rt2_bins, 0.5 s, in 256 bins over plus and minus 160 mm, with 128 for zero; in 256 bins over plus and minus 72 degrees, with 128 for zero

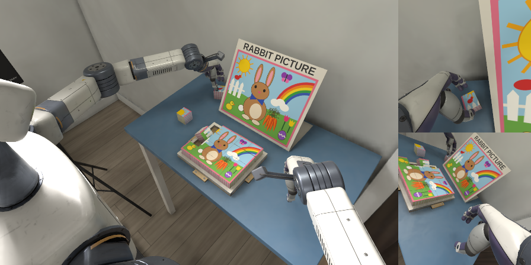R 502 -271 982, 0 1 -100, 87 50 1, 54, tips 15 13 124, 24 81 125, 7 82 125, -10 40 66, -22 39 59. L 787 228 926, 12 -24 -96, -90 -44 0, 54, tips 15 -12 124, 24 -81 126, 6 -81 125, -10 -40 66, -22 -39 60. Base. Camera 127 -376 1588, 44 52 -73, 69 -72 -10

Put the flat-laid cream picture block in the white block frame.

0 128 128 128 128 128 128 111 128 128 128 128 128 128 128 128 128 128 128 128 128 128 128 53 95 142 140 134 111 112 128 128 128 128 128 128 128 128 128 128 128 128 128 128 128 128 128 128
